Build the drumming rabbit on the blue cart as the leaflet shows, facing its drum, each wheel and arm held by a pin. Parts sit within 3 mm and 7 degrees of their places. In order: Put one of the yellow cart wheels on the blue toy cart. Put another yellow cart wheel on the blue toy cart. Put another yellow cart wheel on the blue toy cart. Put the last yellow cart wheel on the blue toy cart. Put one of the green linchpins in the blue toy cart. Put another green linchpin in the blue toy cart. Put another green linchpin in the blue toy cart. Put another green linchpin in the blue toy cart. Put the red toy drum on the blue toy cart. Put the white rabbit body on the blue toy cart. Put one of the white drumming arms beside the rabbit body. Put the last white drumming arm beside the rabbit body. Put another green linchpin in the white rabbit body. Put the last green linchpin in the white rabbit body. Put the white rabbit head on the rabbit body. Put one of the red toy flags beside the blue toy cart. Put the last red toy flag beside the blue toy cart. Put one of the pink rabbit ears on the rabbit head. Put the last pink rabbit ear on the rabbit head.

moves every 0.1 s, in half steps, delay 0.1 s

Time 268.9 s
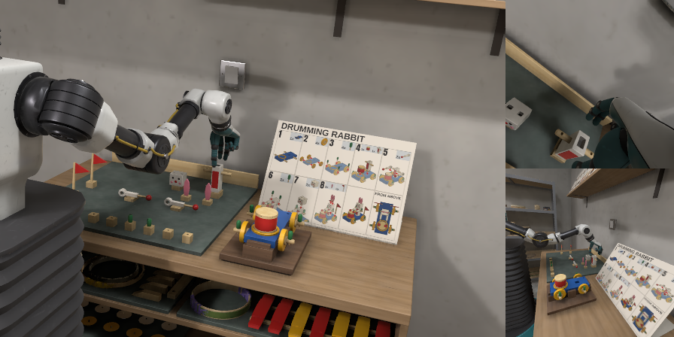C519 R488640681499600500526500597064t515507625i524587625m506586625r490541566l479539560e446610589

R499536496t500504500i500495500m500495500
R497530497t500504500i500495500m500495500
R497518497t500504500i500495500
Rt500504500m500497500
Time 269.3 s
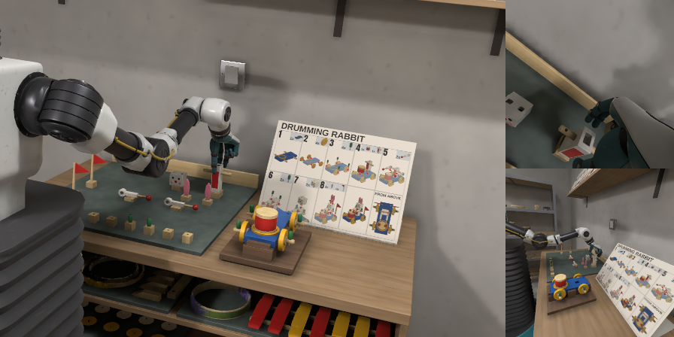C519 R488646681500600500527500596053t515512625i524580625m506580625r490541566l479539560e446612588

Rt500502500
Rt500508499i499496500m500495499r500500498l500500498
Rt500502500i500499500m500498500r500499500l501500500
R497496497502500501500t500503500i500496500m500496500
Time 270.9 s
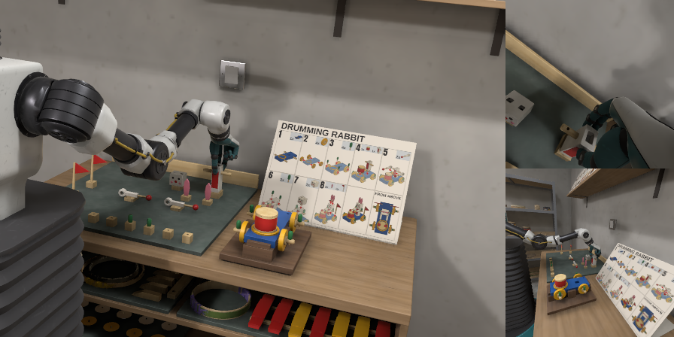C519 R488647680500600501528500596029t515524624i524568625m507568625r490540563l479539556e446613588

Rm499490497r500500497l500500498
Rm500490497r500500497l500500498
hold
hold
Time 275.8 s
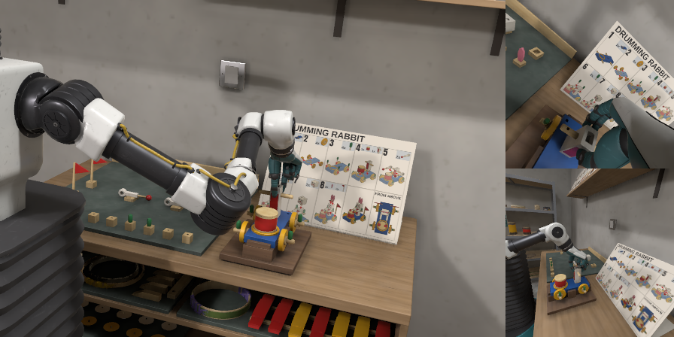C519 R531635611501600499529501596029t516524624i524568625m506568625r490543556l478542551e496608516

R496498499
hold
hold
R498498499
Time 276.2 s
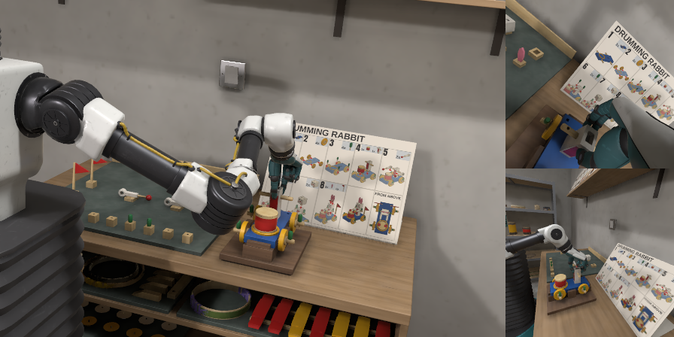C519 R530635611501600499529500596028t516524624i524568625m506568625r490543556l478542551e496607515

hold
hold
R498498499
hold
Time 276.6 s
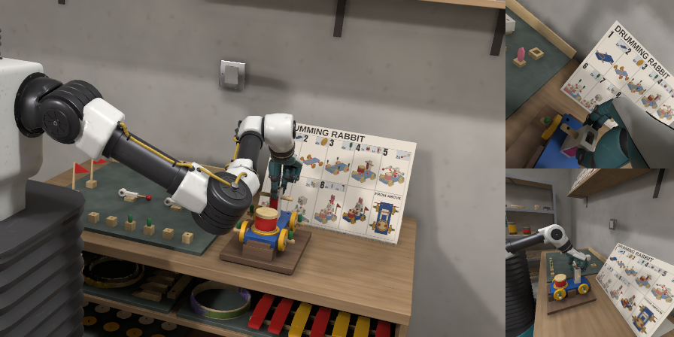C519 R531636611501600499529500596028t516524624i524568625m506568625r490543556l478542551e496608515

hold
Rt501515496i499492498m500493498
Rt500504499i500498499m500498499
Rt500499500i500501500m500501500
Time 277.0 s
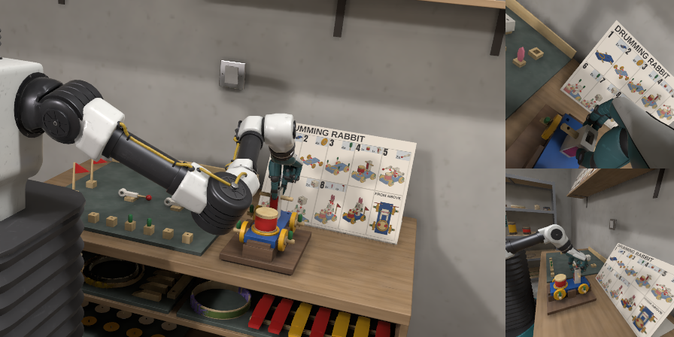C519 R531636611501600499529500596029t516524624i524568625m506568625r490543556l478542551e496608515

Rt500497500i500503500m500503500
Rt500495500i500505500m500506500
Rt500495500i500506500m500507500r500499502l500499501
Rt499497500i500504500m500504500r500498506l501498505
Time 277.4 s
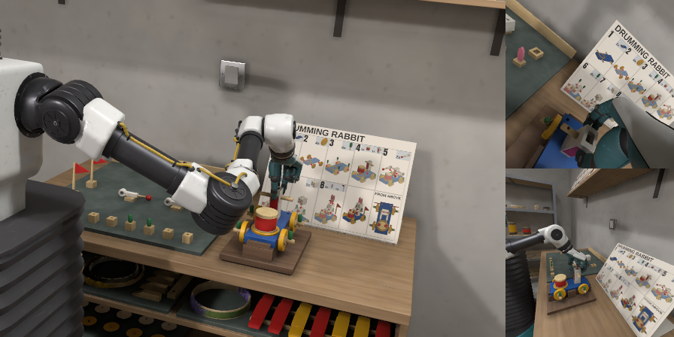C519 R531636611501600499529500596037t516520624i524572625m506572625r490543556l478542551e496608515

Rt499500500r500498505l500498504
Rl501499506
Rr500498503
Rr500498503l501500504
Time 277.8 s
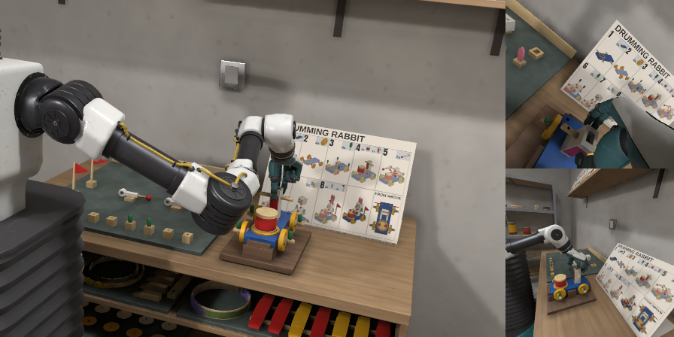C519 R531636611501600499529500596041t515518624i524575625m506575625r490541561l478539556e496608515

Rr500499503l500500502
hold
Rr500501501l500500501
Rr500501501
Rr500501501
R496496501r500501501
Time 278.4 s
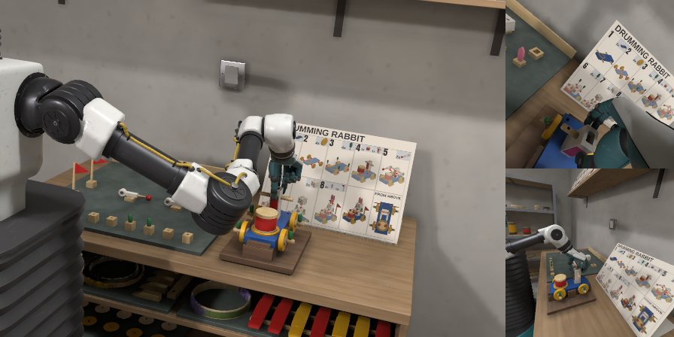C519 R531636611501600499529500596041t515519624i524575625m506575625r490540565l479539560e496608515

hold
hold
R498496499
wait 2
R498482499
R498460499
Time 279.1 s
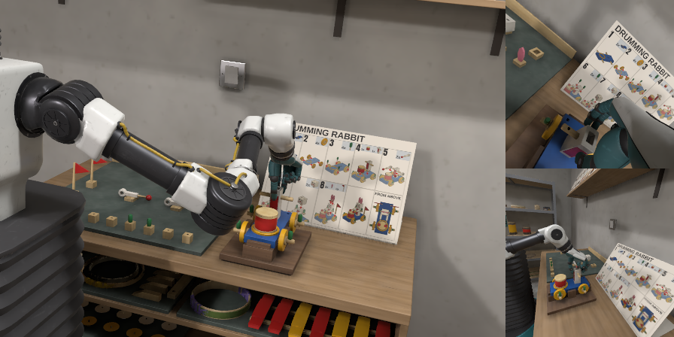C519 R530636611501600499529500596041t515519624i524575625m506575625r490540566l479539560e496607515

R494438511502502501500
R490428528502508501500
R483456553504514499500
R478506575506520500500
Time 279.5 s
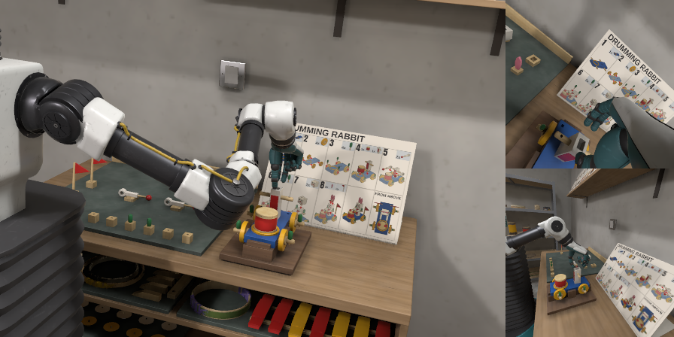C519 R530625614501600501532499595041t515519624i524575625m506575625r490540566l479539560e494610525

R475546576504520499500
R478552562504518499500
R487536538503512497500
R492516516
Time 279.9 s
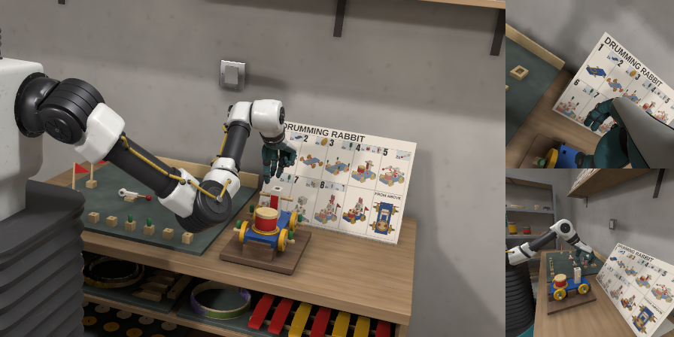C519 R526632628501600504544496590041t515519624i524575625m506575625r490540566l479539560e483623541

hold
hold
hold
B500501500
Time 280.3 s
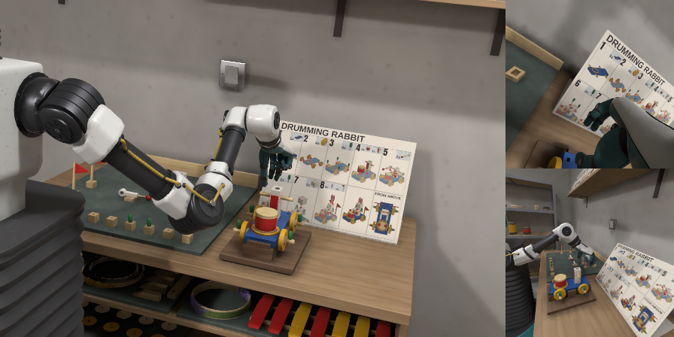C519 R526633629502600504545495589041t515519624i524575625m506575625r490540566l479539560e482623542

B498508503
B495520509
B492533515
B490544520
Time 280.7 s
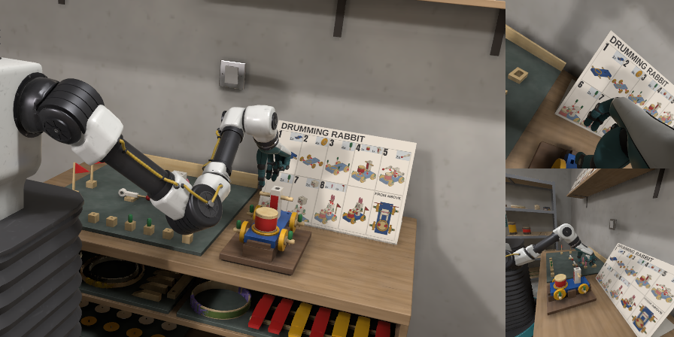C519 R520634632501600504543496590041t515519624i524575625m506575625r490540566l479539560e473624545

B488553523
B487556524
B486556525
B487551523
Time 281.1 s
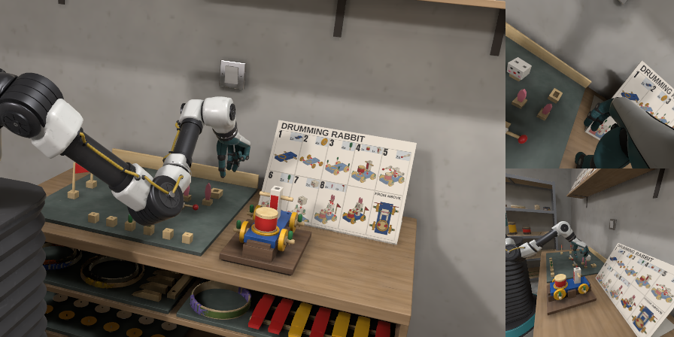C519 R488633642502600504537495593041t515519624i524575625m506575625r490540566l479539560e449624553

B489544520
B492533514
B496520509
hold
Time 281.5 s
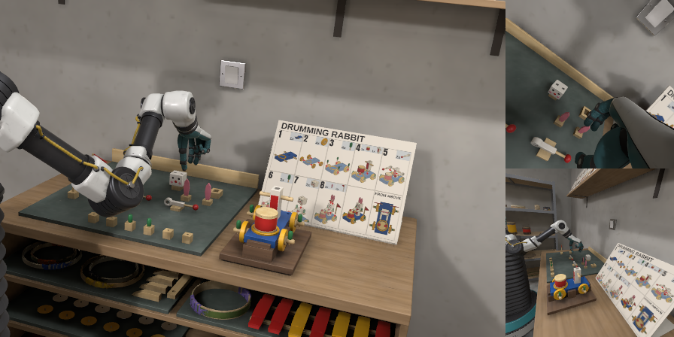C519 R465633648501600504532495595041t515519624i524575625m506575625r490540566l479539560e433623556

hold
hold
hold
hold
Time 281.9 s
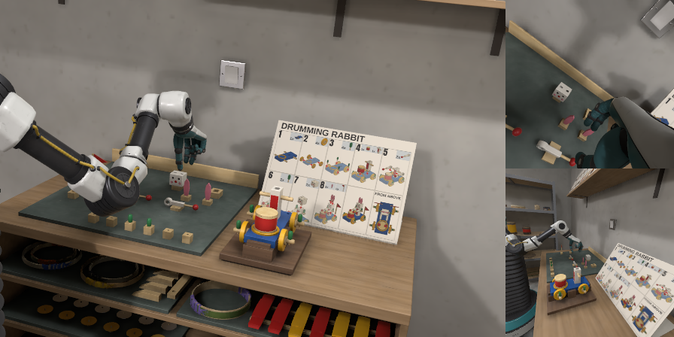C519 R466634649501600504532496595041t515519624i524575625m506575625r490540566l479539560e433623556

hold
hold
hold
hold
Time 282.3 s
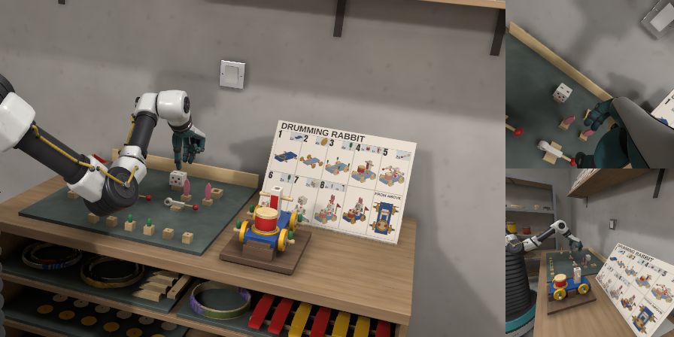C519 R464633649501600505532495595041t515519624i524575625m506575625r490540566l479539560e433624557

hold
hold
R494474498t500505500i500496500m500495500
R494464498
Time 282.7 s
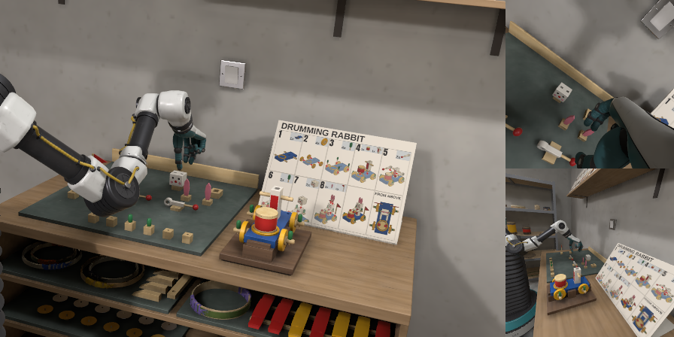C519 R464633649501600505532495595041t515519624i524575625m506575625r490540566l479539560e433623557

R494506498i500496500m500495500
R497570497t500504500i500496500m500495500
R497614497i500496500m500496500
R496614499500502500500t500504500i500496500m500497500
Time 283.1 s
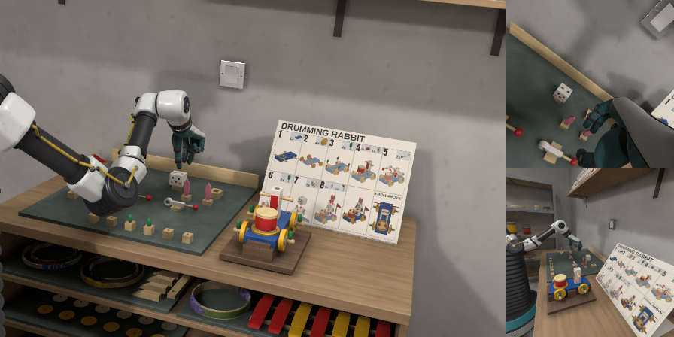C519 R464639648501600504532496595029t515524624i524569625m506568625r490540566l479539560e431627554

R494600498i500499500
R494576498t501510497i499496499m500495498r500500498l500500498
R497542497t500502500i500499500m500498500r499500500l501500500
Rt500507498i500496499m500496499r500500498l500500498
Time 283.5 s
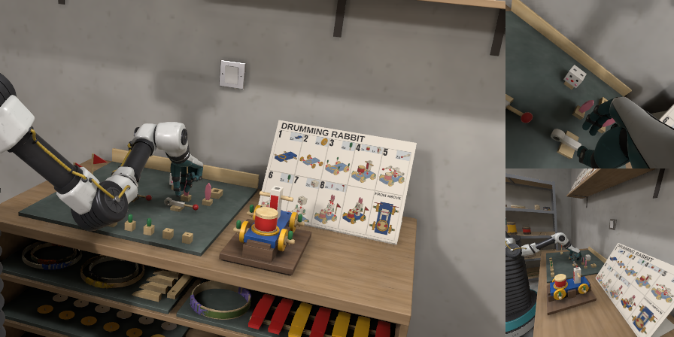C519 R464657649501600504533496594018t516531623i523565625m506564624r490540565l479539559e426632552

Rt499498501i500501501m500501501r500500501l500500501
Rt499496501i500501501m500503501r500500501
hold
R498500499t500497501
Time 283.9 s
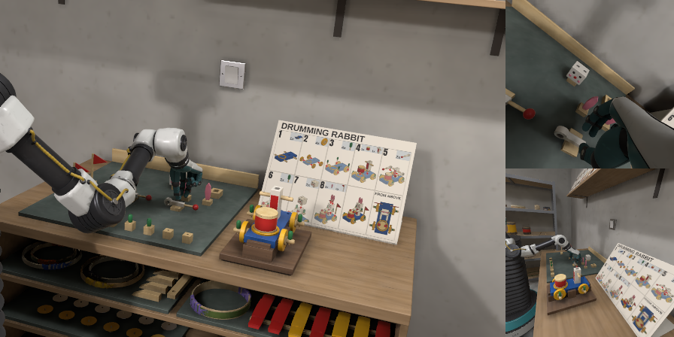C519 R463659648501600504533496594021t515530624i523566626m506565625r490540566l478539559e426632551

R498510499
R496520499
R497522497
R497516497
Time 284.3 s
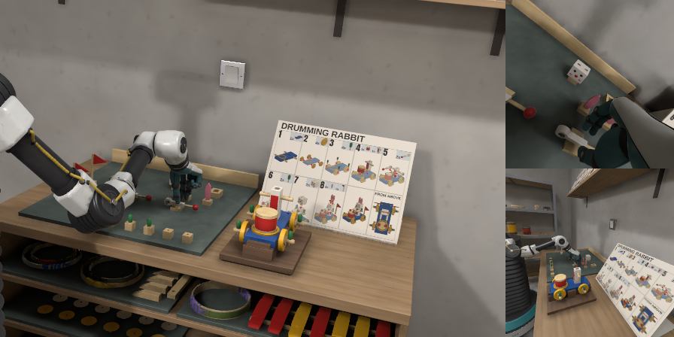C519 R463662648501600504533496594023t515528625i523566626m506566625r490540566l478539560e425633551

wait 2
R498496499
hold
Rt500506500i500494500m500495500
hold
